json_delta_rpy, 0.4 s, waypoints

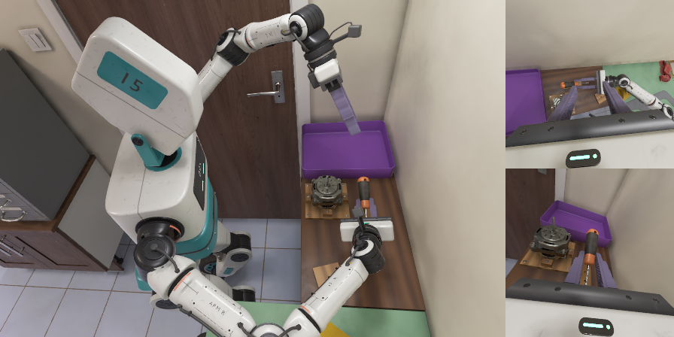R 607 -56 127, 29 84 -46, 96 -23 19, 27. L 556 -14 426, 34 -44 -83, -22 -90 38, 63. Base. Camera 347 -581 970, -6 66 -75, 99 -8 -15

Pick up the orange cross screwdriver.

{"right": {"position": {"x": -101.5, "y": -45.0, "z": 92.0}, "rotation": {"roll": 19.4, "pitch": -1.3, "yaw": 5.0}, "grip": 0.00}, "left": {"position": {"x": -100.4, "y": -26.6, "z": -27.9}, "rotation": {"roll": -10.0, "pitch": 23.2, "yaw": 0.2}, "grip": 0.47}, "base": {"forward": -0.2, "left": 0.0, "turn_left": 0.0}}
